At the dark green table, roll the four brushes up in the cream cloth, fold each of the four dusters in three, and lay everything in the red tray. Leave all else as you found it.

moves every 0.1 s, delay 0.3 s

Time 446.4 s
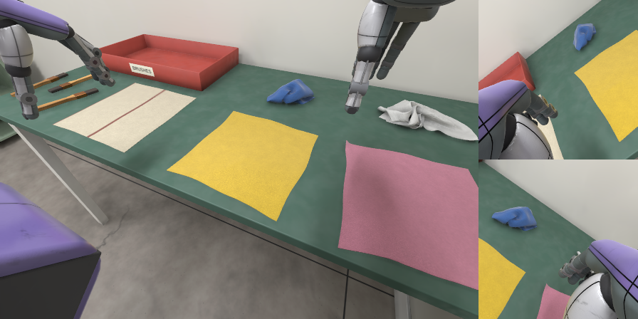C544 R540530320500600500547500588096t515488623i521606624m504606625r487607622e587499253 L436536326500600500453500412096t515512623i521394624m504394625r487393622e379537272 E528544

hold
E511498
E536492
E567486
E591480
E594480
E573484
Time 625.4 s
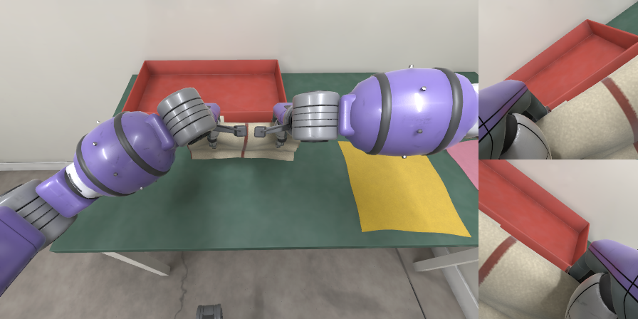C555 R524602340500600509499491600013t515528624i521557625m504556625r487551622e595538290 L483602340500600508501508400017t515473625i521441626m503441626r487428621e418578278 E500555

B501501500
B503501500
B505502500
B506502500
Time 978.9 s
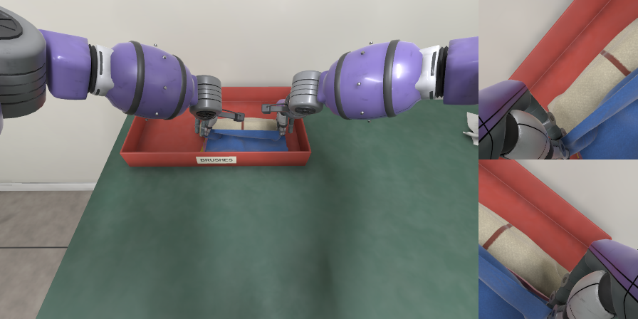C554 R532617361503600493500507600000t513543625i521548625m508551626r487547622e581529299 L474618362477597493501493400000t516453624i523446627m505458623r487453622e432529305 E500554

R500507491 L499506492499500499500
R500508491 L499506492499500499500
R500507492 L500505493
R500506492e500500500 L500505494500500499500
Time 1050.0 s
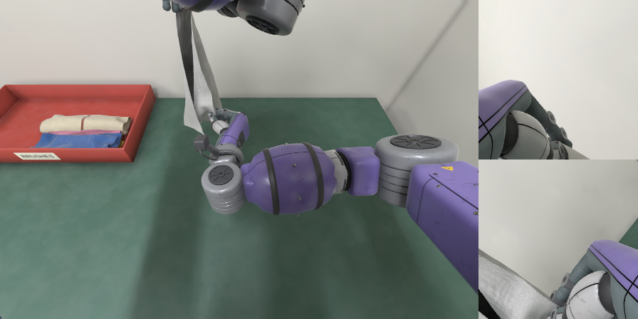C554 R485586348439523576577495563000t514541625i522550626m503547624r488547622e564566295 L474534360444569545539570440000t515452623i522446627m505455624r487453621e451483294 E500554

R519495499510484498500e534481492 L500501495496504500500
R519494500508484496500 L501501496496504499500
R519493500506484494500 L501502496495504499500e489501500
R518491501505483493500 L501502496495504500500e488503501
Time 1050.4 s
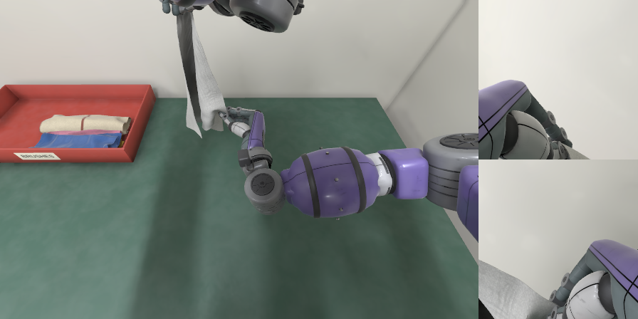C554 R493584347422511562559481578000t514542625i522550626m503547624r488547622e583560291 L474535358447572544535566434000t515452623i522446627m505455624r487453621e448482293 E500554

R519490501505483492500 L500502496496504500500e488503501
R519490501505484491500 L500502496496504500500e489502500
R518489501504485491500 L500500496496504499500
R518488502501485489500 L500502496495504499500
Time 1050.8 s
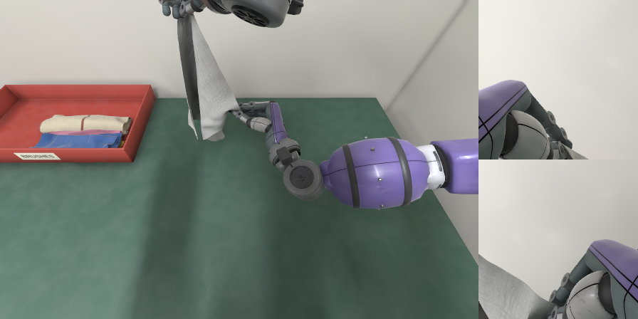C554 R499581346412514545540471587000t513542625i522550626m503547624r488547622e593552287 L475535357449575542532562428000t515452623i522446627m505455624r487453621e445482293 E500554

R518485502500486486500 L500501495495504500500
R518484502499487485500 L501502495495505500500
R517485501498488486500t507538478 L501502495496505499500
R517483502498490485500 L500501495495504499500
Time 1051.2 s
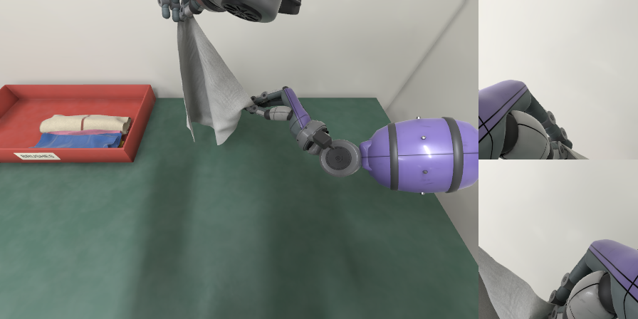C554 R507577346407526526515464592000t513543624i522551626m503547624r488547622e603542282 L475536355452578540528557423000t515452623i522446627m505455624r487453621e440482292 E500554

R515483502498492483500e510474489 L500501495495504500500
R514482502497494482500e506469492 L501501495495505500500
R513482502496496482500e502463495 L501502496495505499500
R512480501496496482500 L500501496495505499500
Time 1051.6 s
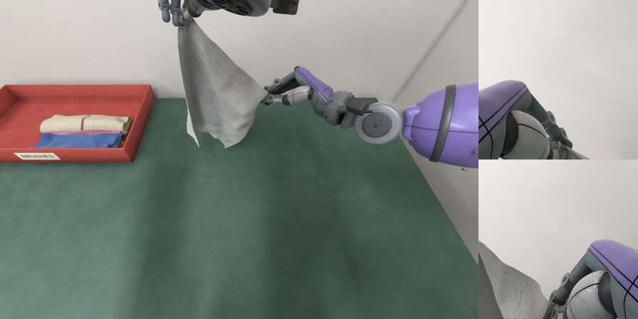C554 R515570346413549510491465593000t513544624i522551626m503548624r488547622e611529274 L475537352455581537523551417000t515452623i522446627m505455624r487453621e436481291 E500554

R511482500496496482500 L500503495495505500500
R507484500497499485500 L500500496497503500500
R506488500499502488500 L500501497497502499500
R506490499499502490500e485460498 L500501498498502499500
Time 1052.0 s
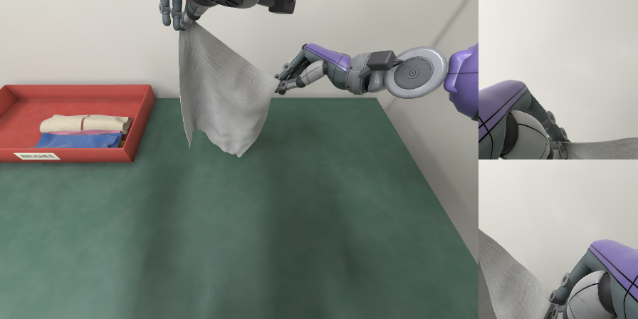C554 R520564346426567503479473594000t513545624i522551626m503548624r488547622e611517273 L475538351458584535518545412000t515452623i522446627m505455624r487453621e433481290 E500554

R506490500499503490500e491475495 L500501498498503500500
R506487500500505487500e497485493 L501501497497503500500
R507482501501506483500e499488492 L501502496496504500500
R506478501501507482500e497487494 L501500496496504499500
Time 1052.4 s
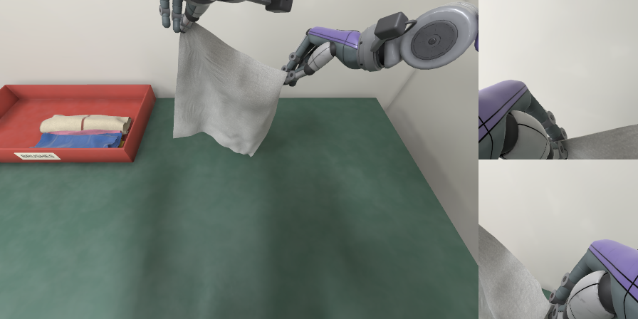C554 R523560346438579502476480595000t513545624i522551626m503548625r488547622e605498273 L476538350460585533515542410000t515452623i522446627m505455624r487453621e431481289 E500554

R504481499500507482500e493486498 L500502496495504499500
R503482498502508483500e492487499 L500502496495504500500
R502483498504510485500t507535479e492489500 L500502496496504500500
R502483497506511485500e492491502 L501502496496504500500
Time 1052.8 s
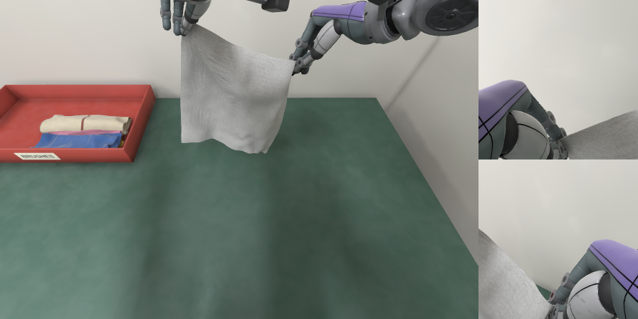C554 R527553346458591507481484597000t513546623i522552626m502549625r488547622e604492270 L476539348462587531510537408000t515452623i522447627m505455624r487453621e429481288 E500554

R501482497506511486500e490490504 L501501496496504499500e491505500
R501484497506510487500e488491506 L500501496496504499500e490507502
R500487498505509488500e488493508 L499502497496503500500e491508502
R500490498504507491500e489495507 L500501499498503500500
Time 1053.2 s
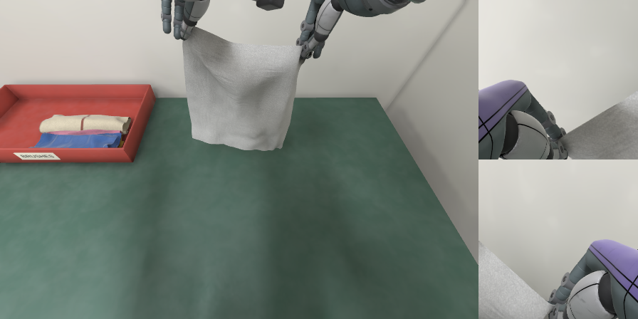C554 R529546345481597517491481598000t513546623i522552626m503549625r488547622e601488270 L476539346464589527505531405000t514452623i523446627m505455624r487453621e426481287 E500554

R500494499503505494500e492497505 L500501499498502500500
R500496499e495498503
Re498499501
R500499500
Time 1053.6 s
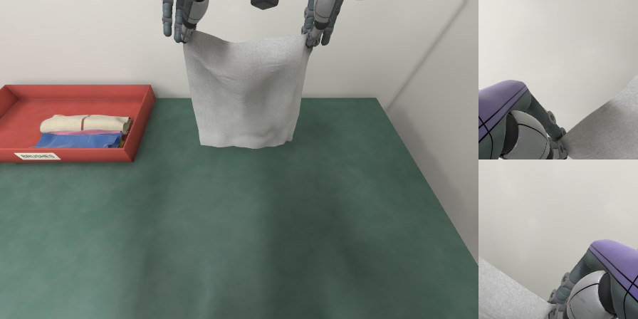C554 R529540345498597526500474597000t513546623i522552626m502549625r488547622e596484273 L476540345466591525500526404000t515451623i523446627m505455624r487453621e422484288 E500554

hold
Lt506468480
R500500500
hold
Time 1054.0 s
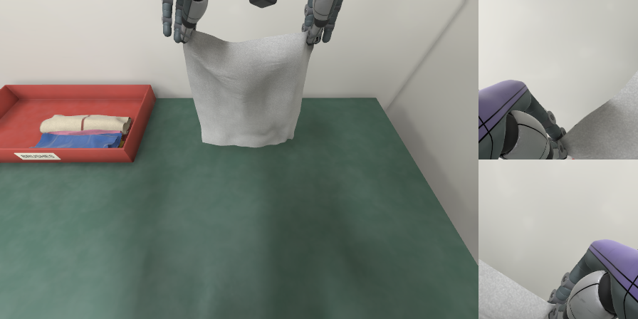C554 R529540345499597526500474597000t513546623i522552626m502549625r488547622e595484273 L476540345466591524500526403000t515451623i523446627m505455624r487453621e422484288 E500554

hold
hold
hold
hold
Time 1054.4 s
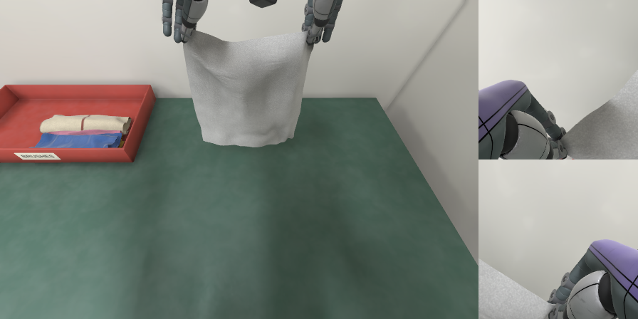C554 R529540345499597526500474597000t513546623i522552626m502549625r488547622e595484273 L476540345466591524500526403000t515450623i523446627m505456624r487453621e422484288 E500554

hold
hold
hold
hold
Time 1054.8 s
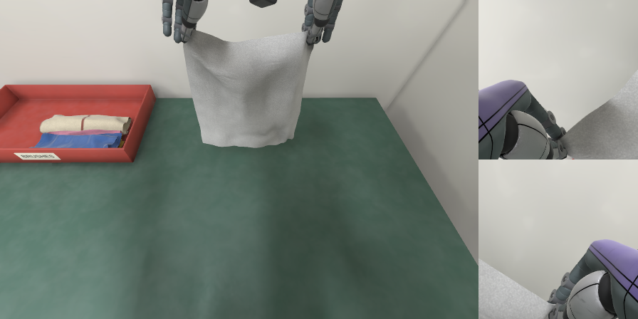C554 R529540345499597526500474597000t513546623i522552626m502549625r488547622e595484273 L476540345466591524500526403000t515450623i523446627m505456624r487453621e422484288 E500554

hold
hold
hold
hold
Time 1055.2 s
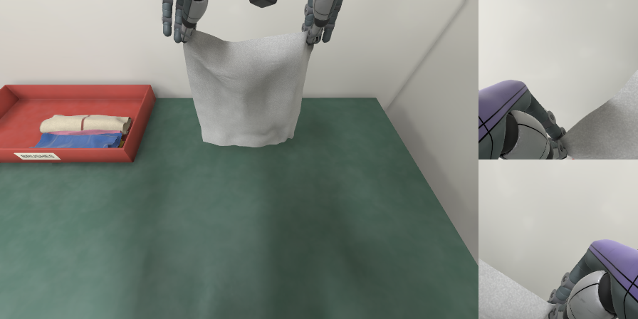C554 R529540345499597526500474597000t513546623i522552626m502549625r488547622e595484273 L476540345466591524500526403000t515450623i523446627m505456624r487453621e422484288 E500554

hold
R502499500499501499500e501502501 L499499500500499502500
R503497501e503504501 L497498500500499503500
R503498501500500499500e503504501
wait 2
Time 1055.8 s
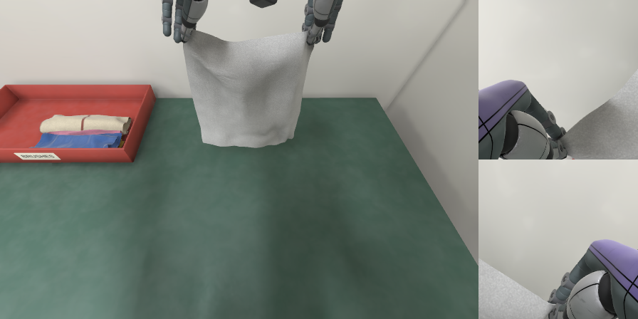C554 R530540345500597526500474597000t513546623i522552626m502549625r488547622e596484273 L476540345465590524500526403000t515450623i523446627m505456624r487453621e423484288 E500554

hold
hold
hold
hold
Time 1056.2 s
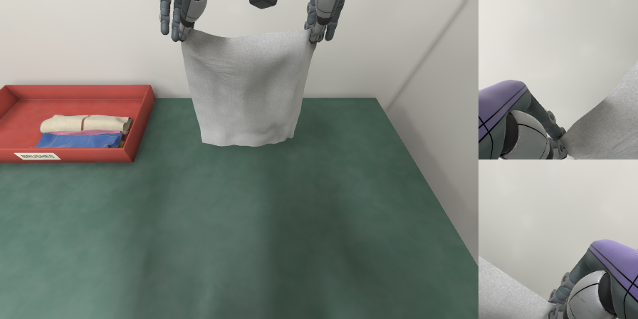C554 R530540345500597526500474597000t513546623i522552626m502549625r488547622e596486273 L475540345463590524500526403000t515450623i523446627m505456624r487453621e423484288 E500554

hold
B500502500
B500505500
B500508500
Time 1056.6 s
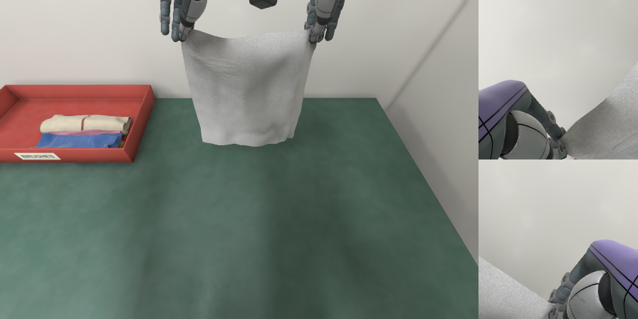C554 R530540345501597526500474597000t513546623i522552626m502549625r488547622e596486273 L476540345463590524500526403000t515450623i523446627m505456624r487453621e423484288 E500554

B500511500
B500514500
B501516500
B501518500
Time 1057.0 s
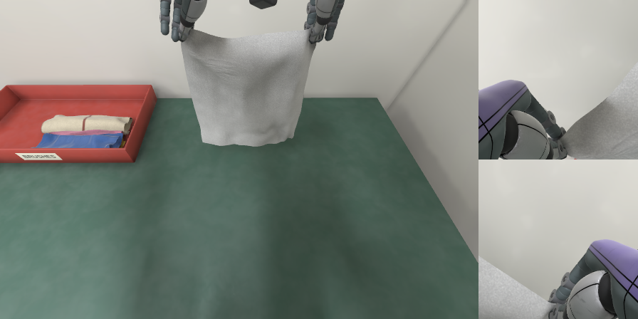C554 R530540345500597526500474597000t513546623i522552626m502549625r488547622e596486273 L475540345463590524500526403000t515450623i523446627m505456624r487453621e423484288 E500554

B501520500
B500522500
B500525500
B500527500
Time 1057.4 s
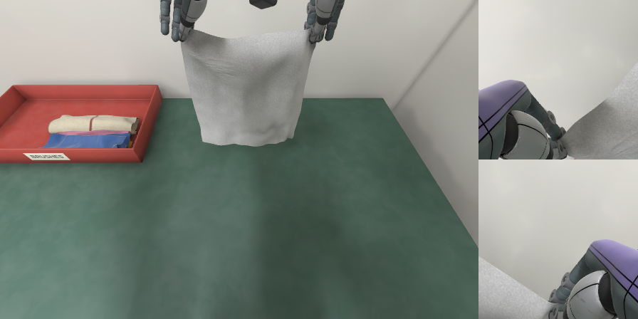C554 R530540345500597526500474597000t513546623i522552626m502549625r488547622e596486273 L475540345463590524500526403000t515450623i523446627m505456624r487453621e423484288 E500554

B501529500
B501531500
B501532499
B501534499
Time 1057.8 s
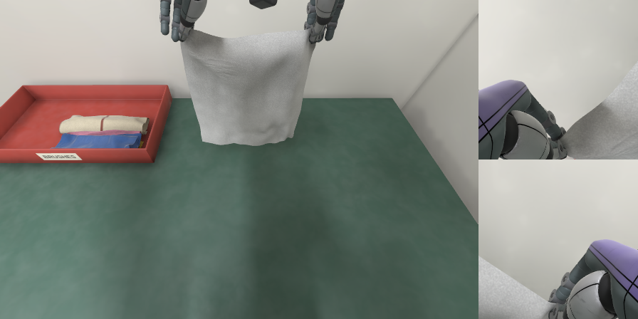C554 R530540345500597526500474597000t513546623i522552626m502549625r488547622e595486274 L475540345463590524500526403000t515450623i523446627m505456624r487453621e421484288 E500554

B501536500
B500537500
B500538500
B501539500
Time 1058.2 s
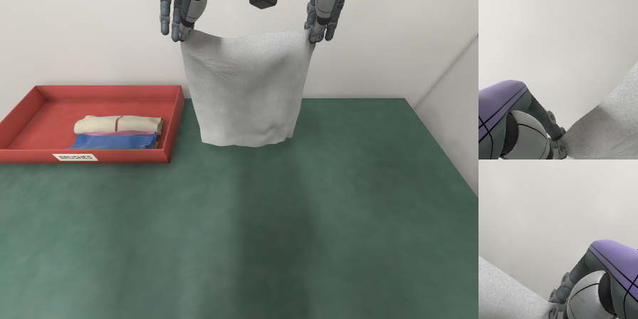C554 R530540345500597526500474597000t513546623i522552626m502549625r488547622e594486274 L475540345463590524500526403000t515450623i523446627m505456624r487453621e421484288 E500554

B501539500
B501540500
B501542500
B501542500
